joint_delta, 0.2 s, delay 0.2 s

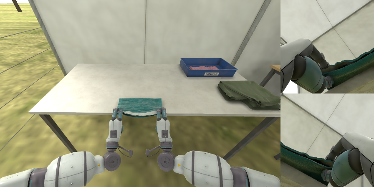R joints 65 43 -83 107 -84 -82 115, 700 -116 28, 99 -1 -11, 11 0 99, 4, tips 23 50 151, 29 75 154, 5 73 154. L joints 64 44 -82 107 -85 -81 117, 700 125 24, 99 0 -11, -11 0 -99, 3, tips 23 -48 152, 30 -72 154, 6 -71 153. Torso joints 394. Base. Head 0 39. Camera 235 0 555, 78 0 -63, 0 -100 0

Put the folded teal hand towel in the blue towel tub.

R512529528587629551418496t501518493i500484495m501493497 L512531528589631555412497t502479492i499516494m500505498 B500500500
